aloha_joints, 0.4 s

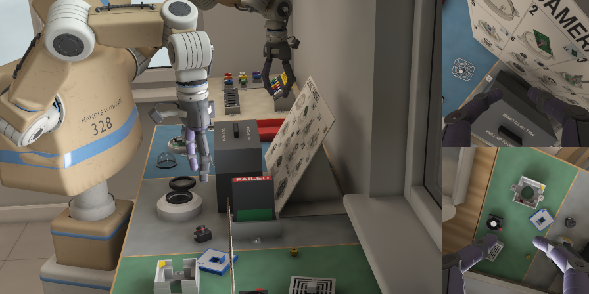R joints 144 15 -147 71 -74 58 2, 452 -319 1053, 0 0 -100, -59 81 0, 47, tips 0 -32 146, 0 31 147. L joints 138 13 -143 67 -74 55 -79, 473 297 1029, 0 0 -100, 88 -48 0, 32, tips 0 24 146, 0 -24 147. Torso joints 410. Base. Camera 854 -1342 1526, -30 88 -36, 95 30 -6
[2.414, 0.227, -2.495, 1.165, -1.300, 0.959, -1.371, 0.25, 0.000, 0.024, 0.146, 0.000, -0.024, 0.147, 2.517, 0.263, -2.565, 1.238, -1.298, 1.013, 0.031, 0.37, 0.000, -0.032, 0.146, 0.000, 0.031, 0.147, 0.410, 0.000, 0.000, 0.000]

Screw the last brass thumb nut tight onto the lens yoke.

[2.417, 0.233, -2.489, 1.174, -1.300, 0.953, -1.367, 0.25, 0.000, 0.025, 0.146, 0.000, -0.024, 0.147, 2.520, 0.263, -2.562, 1.243, -1.300, 1.011, 0.034, 0.37, 0.000, -0.032, 0.146, 0.000, 0.032, 0.147, 0.410, 0.028, -0.106, -0.199]
